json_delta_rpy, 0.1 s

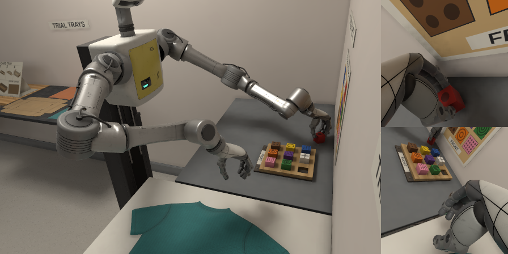R 584 -267 912, -2 0 -100, 76 64 -1, 38, tips 14 24 134, 25 78 136, 7 78 136, -11 79 131. L 843 240 818, 2 1 -100, -79 -62 -3, 31, tips 15 -27 134, 25 -74 135, 7 -74 135, -11 -68 131. Base. Camera 831 -1017 1528, -41 78 -47, 91 41 -11

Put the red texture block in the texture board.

{"left": {"grip": 0.16}}
